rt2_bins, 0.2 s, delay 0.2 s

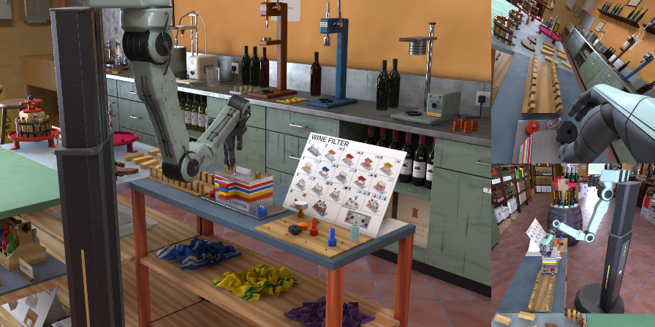R 298 482 156, 0 4 -100, -10 99 4, 59, tips 18 13 149, 31 91 150, 8 92 150, -13 48 79. Base. Camera 354 -1784 763, 0 96 -27, 100 0 -1

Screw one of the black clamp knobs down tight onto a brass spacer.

0 128 128 128 128 128 128 163 128 129 128 128 128 128 128 128 128 128 128 128 128 128 128
